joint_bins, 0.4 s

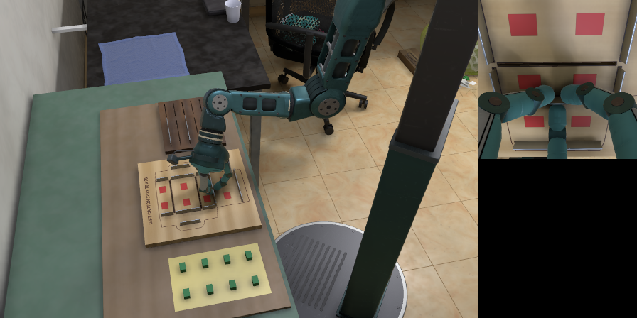R joints -35 3 96 36 -81 116, 329 251 39, 0 0 -100, 15 -99 0, 10, tips 0 -13 152, 11 7 151, -12 7 152. Torso joints 766. Base. Camera -134 980 1016, 33 -62 -71, -89 -46 0

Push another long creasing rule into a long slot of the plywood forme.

128 128 132 128 124 131 30 128 127 128 127 128 129 129 128 128 128 128 128 128
